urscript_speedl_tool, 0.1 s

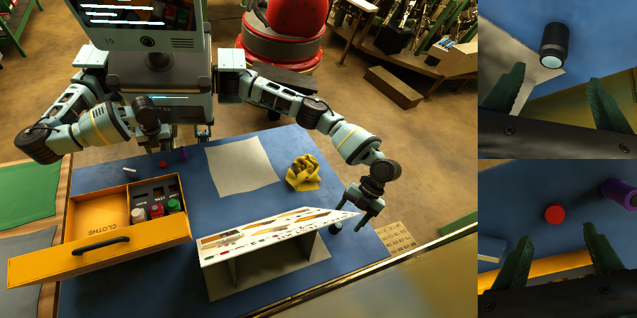R -263 717 565, 1 100 0, 97 -1 26, 56. L 404 728 310, -33 85 -41, 78 0 -63, 69. Base. Camera 812, 5 80 60, 100 -6 0

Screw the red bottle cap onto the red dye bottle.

speedl(in_tool([0.004, -0.001, 0.084, 0.00, 0.00, -0.59]), a=5) # right
rq_move(125) # right
speedl(in_tool([0.000, 0.000, 0.000, 0.00, 0.00, 0.00]), a=5) # left
rq_move(95) # left
set_base([0.000, 0.000, 0.00])
